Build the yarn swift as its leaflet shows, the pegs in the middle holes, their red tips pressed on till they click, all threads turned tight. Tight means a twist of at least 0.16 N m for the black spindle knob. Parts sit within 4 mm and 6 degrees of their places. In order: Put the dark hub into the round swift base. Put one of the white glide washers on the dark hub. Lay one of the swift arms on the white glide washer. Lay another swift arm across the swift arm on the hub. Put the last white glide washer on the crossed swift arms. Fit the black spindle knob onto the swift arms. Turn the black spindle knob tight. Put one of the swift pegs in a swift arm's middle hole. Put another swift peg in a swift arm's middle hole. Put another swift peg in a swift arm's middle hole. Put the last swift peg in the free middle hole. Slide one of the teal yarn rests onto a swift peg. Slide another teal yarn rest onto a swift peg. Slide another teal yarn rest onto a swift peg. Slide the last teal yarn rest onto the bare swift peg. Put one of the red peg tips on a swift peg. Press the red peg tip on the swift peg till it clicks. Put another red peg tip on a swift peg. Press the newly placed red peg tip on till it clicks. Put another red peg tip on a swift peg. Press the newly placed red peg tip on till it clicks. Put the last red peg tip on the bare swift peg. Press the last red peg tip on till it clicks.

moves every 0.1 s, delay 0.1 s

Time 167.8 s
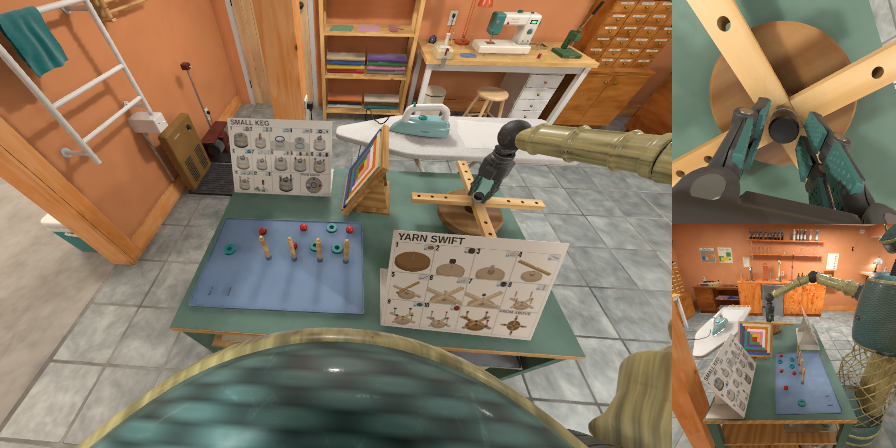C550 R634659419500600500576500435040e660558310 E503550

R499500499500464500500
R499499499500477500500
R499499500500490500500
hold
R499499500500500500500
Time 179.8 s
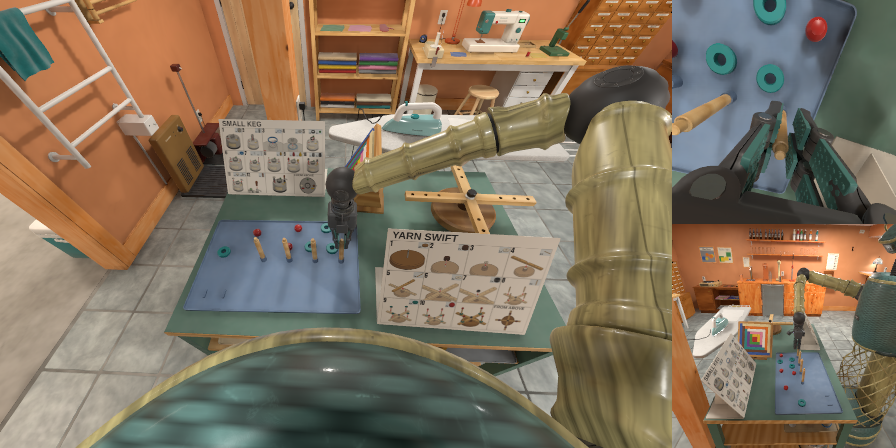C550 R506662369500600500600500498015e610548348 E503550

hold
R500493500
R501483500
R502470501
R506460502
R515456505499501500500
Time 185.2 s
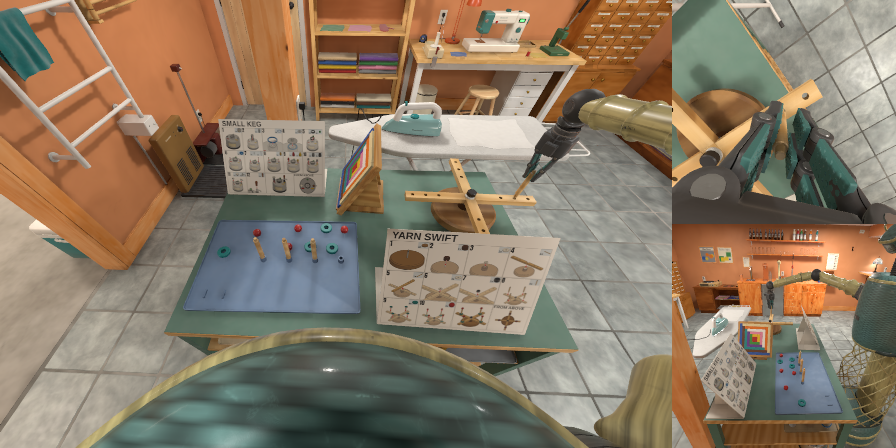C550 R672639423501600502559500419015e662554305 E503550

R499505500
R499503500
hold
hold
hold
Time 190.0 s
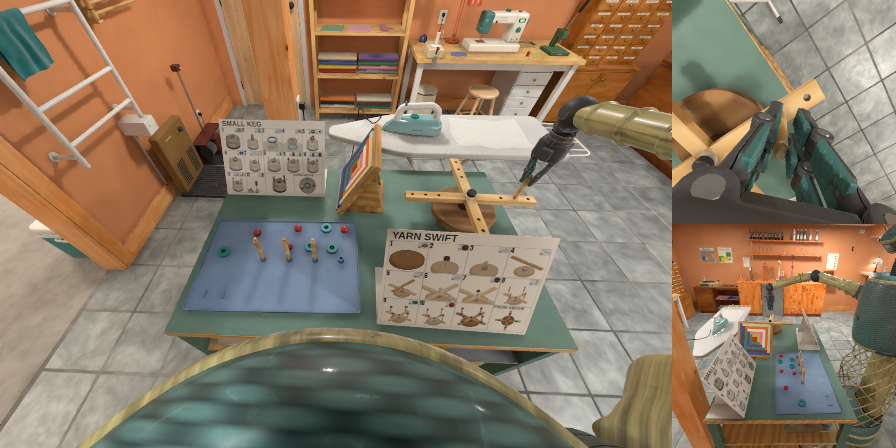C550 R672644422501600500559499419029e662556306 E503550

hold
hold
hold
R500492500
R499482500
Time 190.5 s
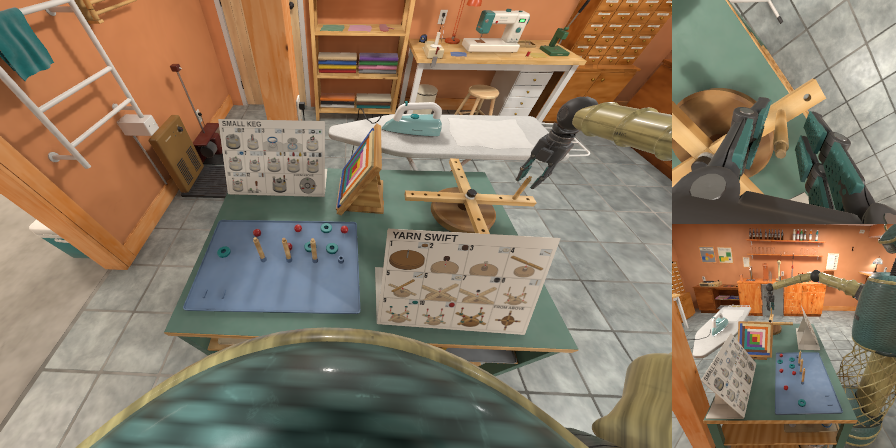C550 R672644422501600500559499419040e662556306 E503550

R498468499
R495459498
R486455496
R475457493500499500500
R463467490500497500500
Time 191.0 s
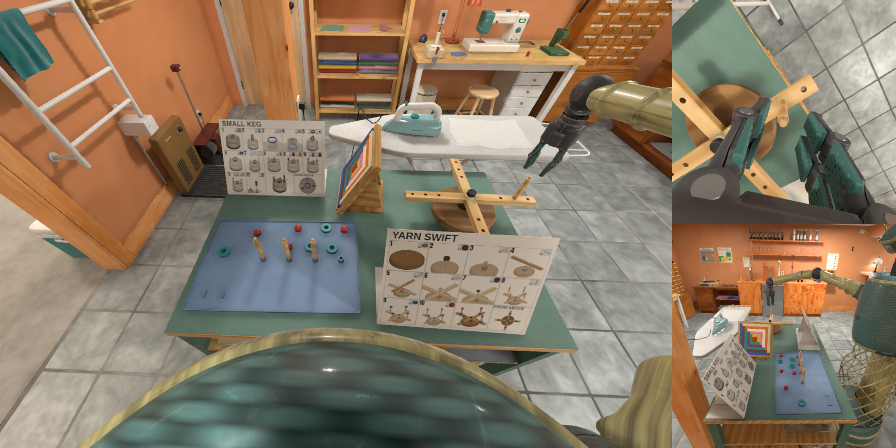C550 R669626421501600500559500419040e663547301 E503550

R453480487500495500500
R448493485499493500500
R446500485499493500500
R444502485499493500500e501498497
R444502485500492501500
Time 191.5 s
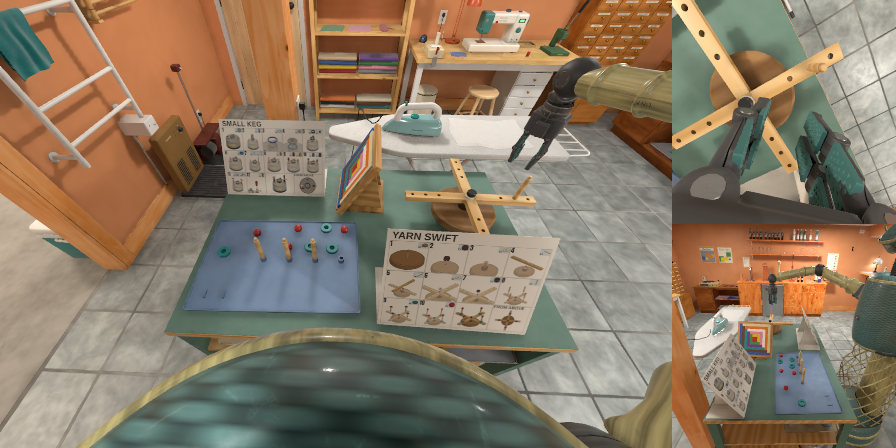C550 R643619414502600500567499426040e665542297 E503550

R444503484500492501500
R445503484499492501500
R445503485499492501500
R444503485500492501500
R445503485500492501500
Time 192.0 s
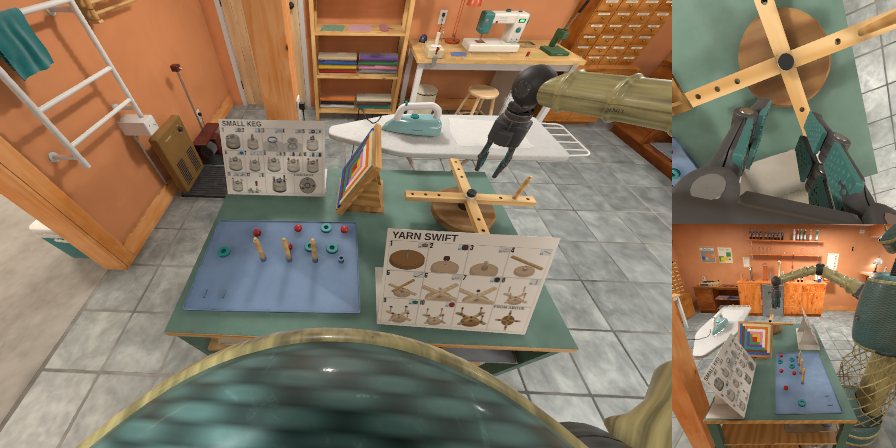C550 R614620406501600500578499437040e663539299 E503550

R446502485499491501500
R445503485499491501500
R444503485500491501500
R445503484500491500500
R446502484500491500500
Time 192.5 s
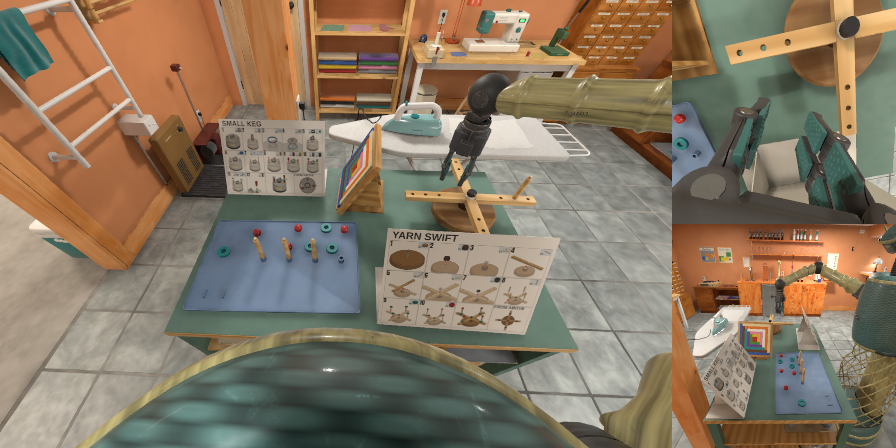C550 R585621398501600501587500450040e656535307 E503550

R445503485499491501500
R445503485499491501500e480497522
R445502485500492501500
R446502485500492501500
R445502485500491501500
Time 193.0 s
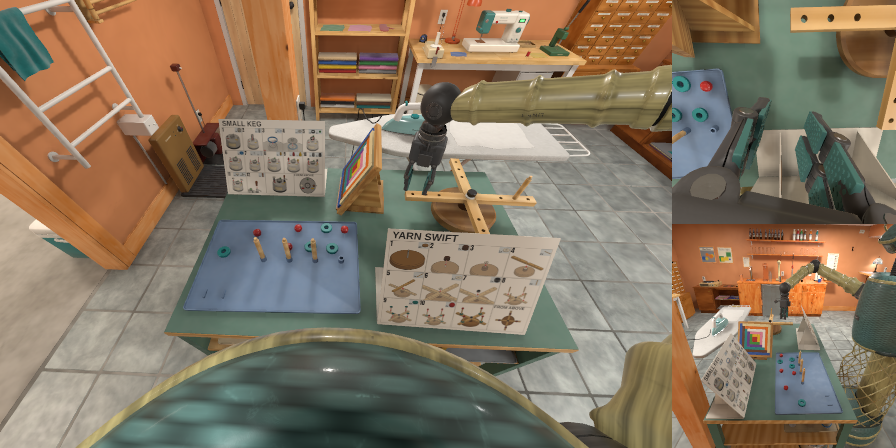C550 R555623390501600501594499465040e644532319 E503550

R446503485500492500500
R446503485500492500500
R446502485500492501500
R446502485500492501500
R446502485500492501500
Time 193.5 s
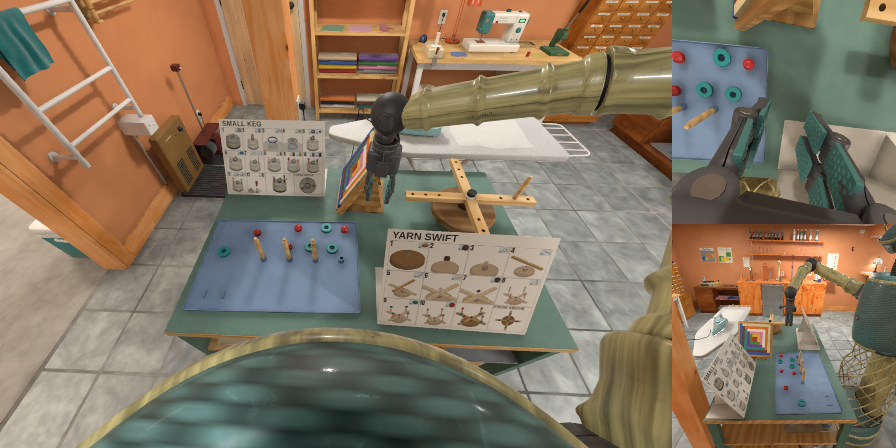C550 R526624382501600501598499480040e626528332 E503550

R445502485500492501500
R446503485499493500500
R446507485499493500500
R449512486500494501500
R456524487500495501500
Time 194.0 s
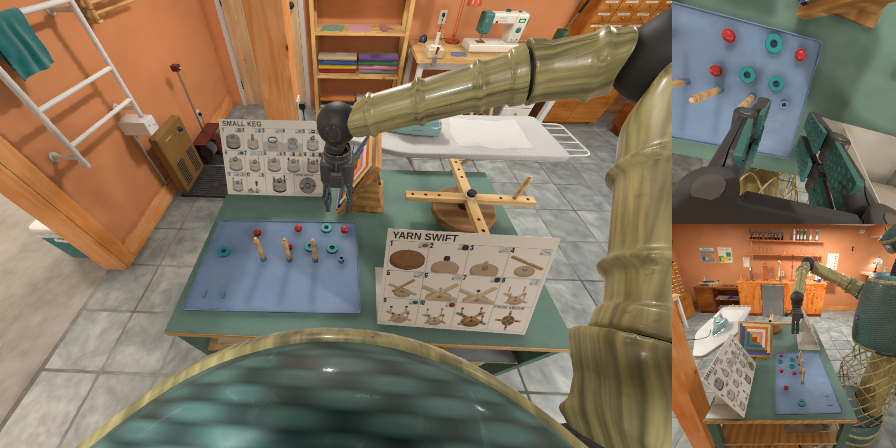C550 R497627374501600500600499493040e603528344 E503550

R465535490500497501500
R478540494
R489540496
R497531499
R500521500
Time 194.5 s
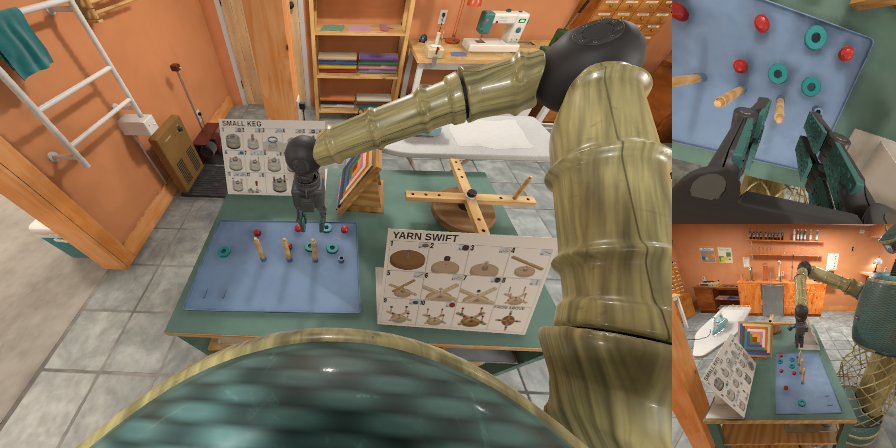C550 R484646370500600499600500497040e591538352 E503550

R500509500
R500503499
hold
hold
hold
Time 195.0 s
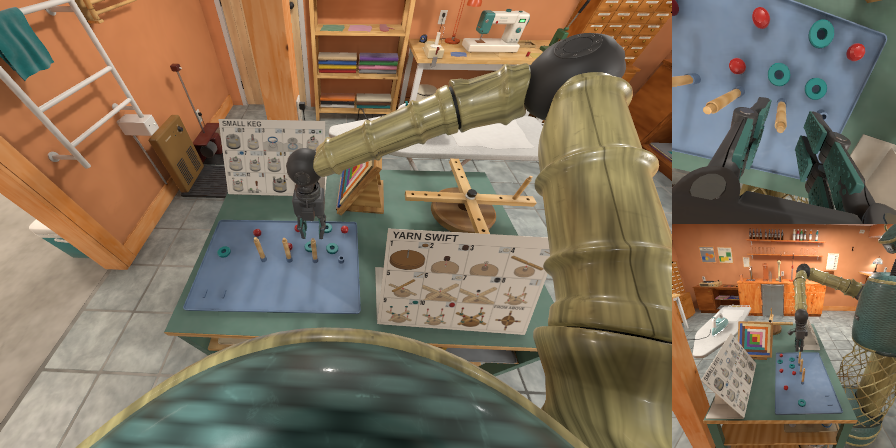C550 R484649370500600500600500497040e590539352 E503550

hold
R500500501
R501500501
hold
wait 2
R499506499500498500500
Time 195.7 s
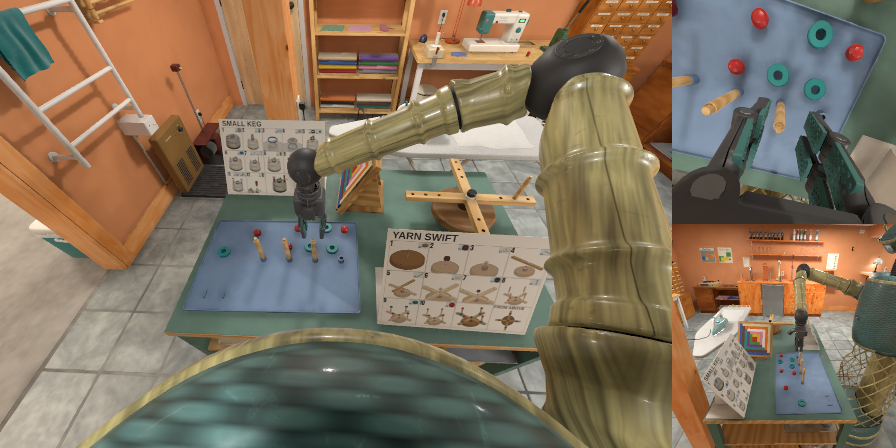C550 R484649370500600500600500497040e591539352 E503550

R499512499500497500500
R499516499500497500500
R499516499
R499516499500499500500
R499516499e496513504
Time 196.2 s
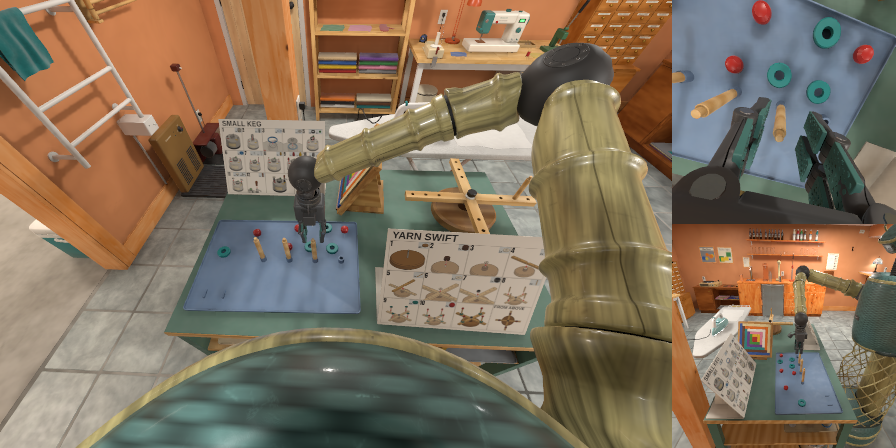C550 R484656370500600500600500501040e589544354 E503550

R499514500e498511503
R500511500e498507502
R500506500e499504501
R500502499
hold
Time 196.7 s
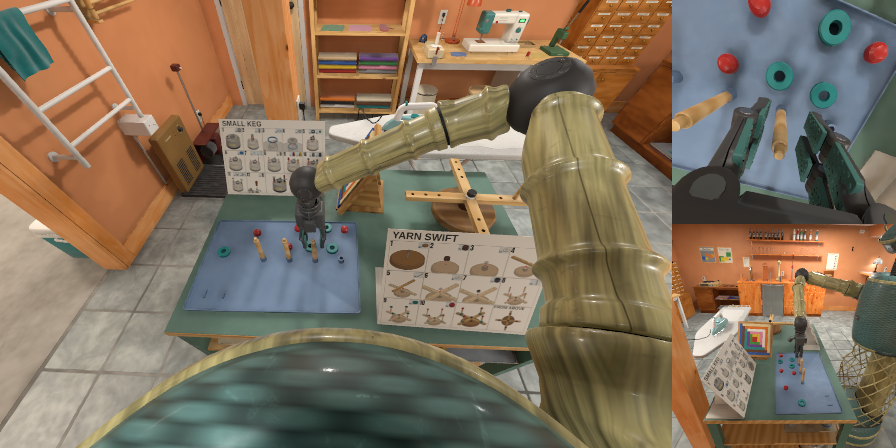C550 R483662370500600500600500501040e588547355 E503550

R500500500501500500472
hold
hold
hold
hold
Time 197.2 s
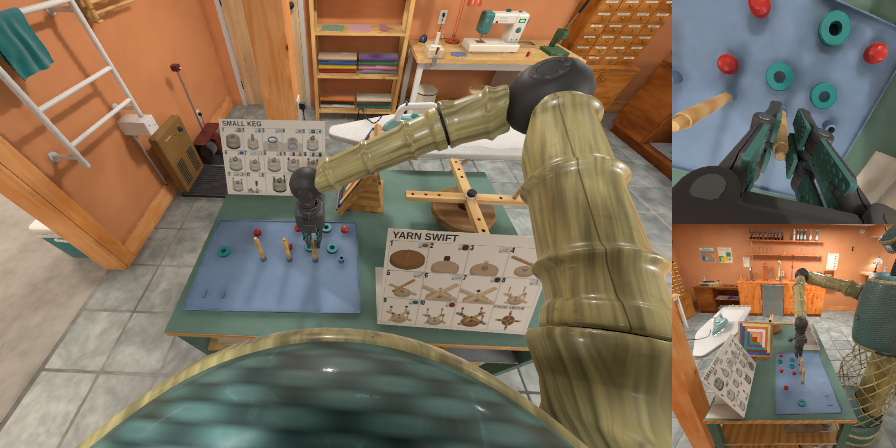C550 R484662370500600501600500501015e588547355 E503550

hold
R500491500500500500496
R500481500
R502469500
R505460501
R515455503
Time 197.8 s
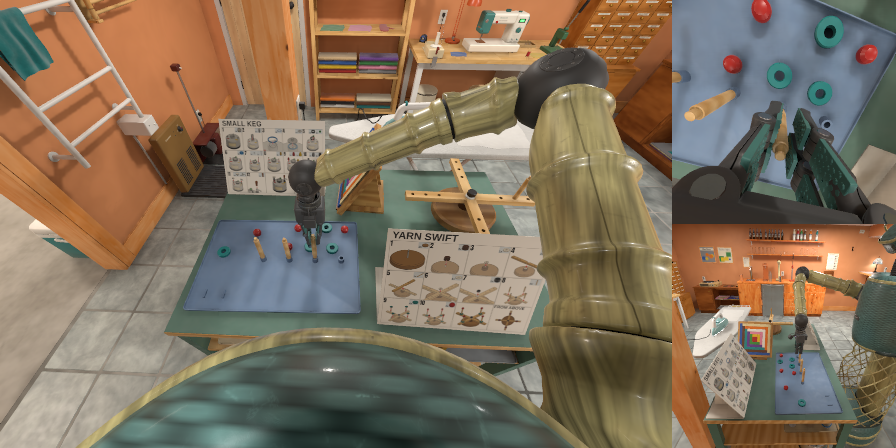C550 R484652370500600501600500501015e591540352 E503550

R527456505499501500500
R540464506499503500500
R548474508499504499500
R552483511500505499500
R553489513500505499500
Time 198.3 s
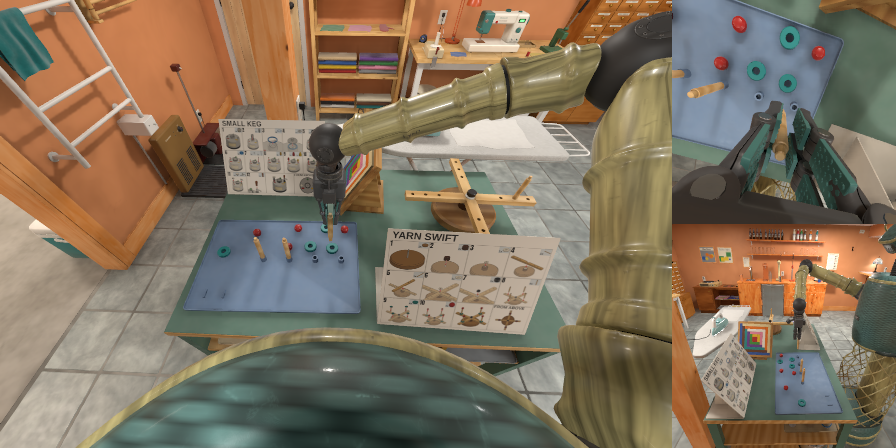C550 R503633373500600500600500497015e612531341 E503550

R553490516500505500500
R552490518499505500500
R551489522500506499500
R549489526500506499500
R546490528500506499500e526506483
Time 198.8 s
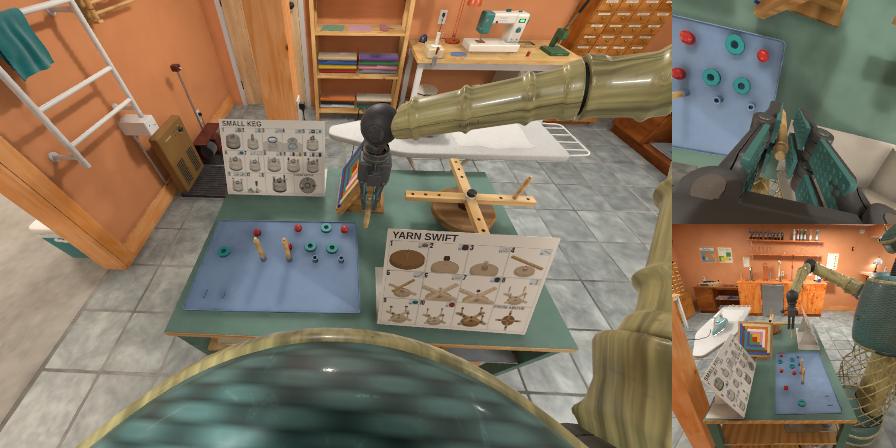C550 R531628383499600500599501487015e633531328 E503550

R545490531500506500500
R544490534500506500500
R543490536500505499500
R541489536501505499500
R541489536501506499500
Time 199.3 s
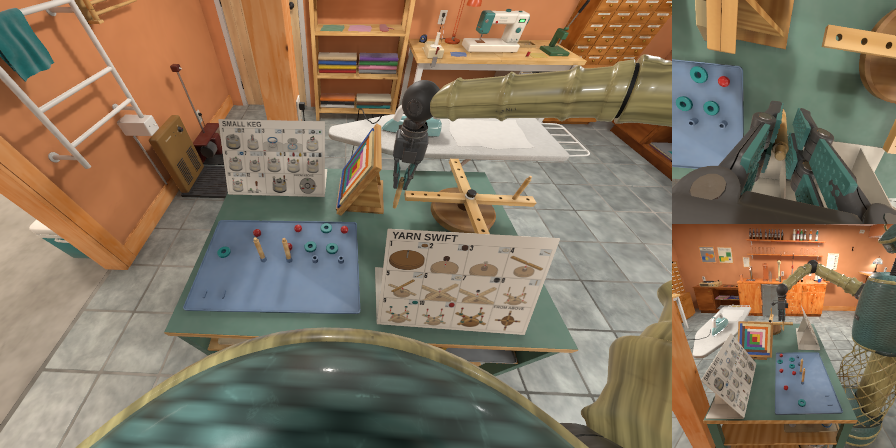C550 R555623401499600499597501477015e642534322 E503550

R542489536501505499500
R542490536500505500500
R541494536500505500500
R539499535501504499500
R534512530501503499500
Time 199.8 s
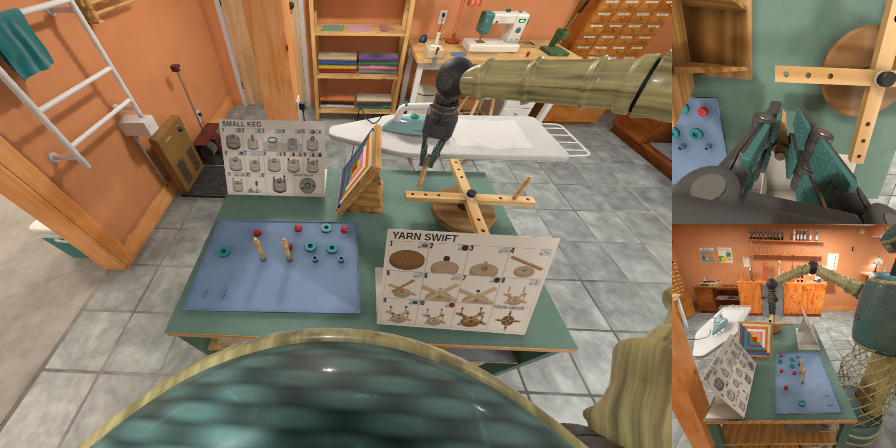C550 R578618420499600499594501467015e643537322 E503550

R527525523501502499500
R517535515
R508538508
R501531502
R499521500
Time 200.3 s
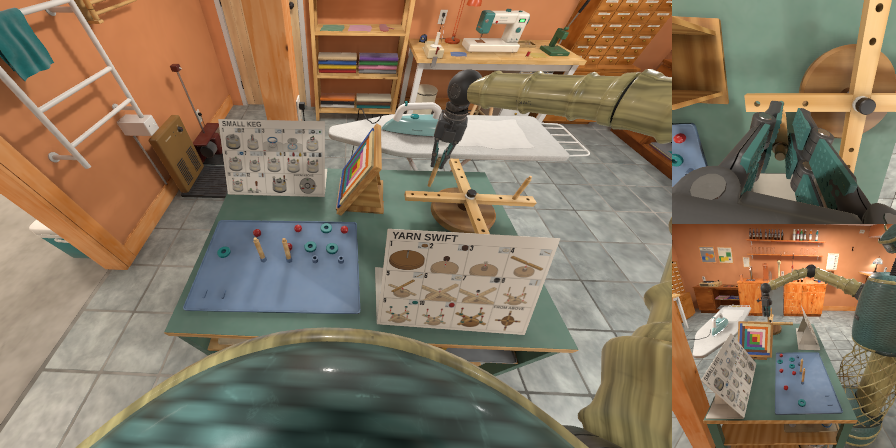C550 R589634429500600500594500465015e642546325 E503550

R498509500
hold
R499500499
hold
hold
hold
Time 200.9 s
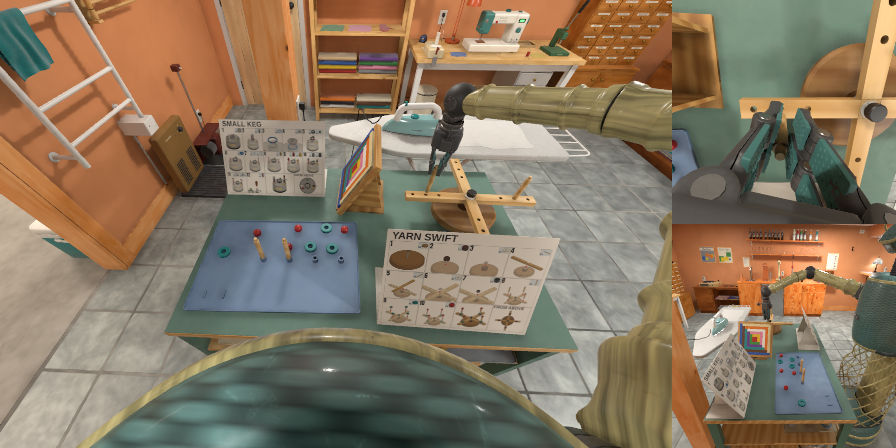C550 R589637429500600500594500465015e642547326 E503550

hold
hold
R498499499
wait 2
R500500500
R500502500
R500505500
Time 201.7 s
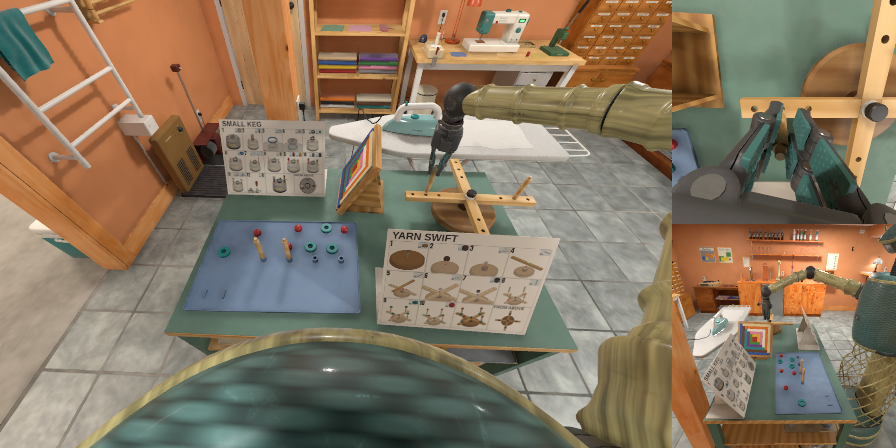C550 R589638429500600500594500465015e642547326 E503550

R499507500
R499507500
R499506500
R500505499
R500504499
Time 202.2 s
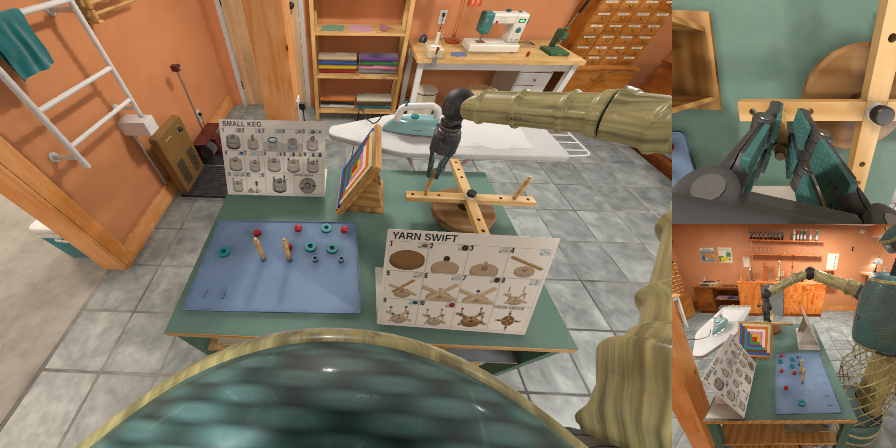C550 R589641429500600500594500465015e642548327 E503550

hold
hold
hold
hold
hold
R499502500
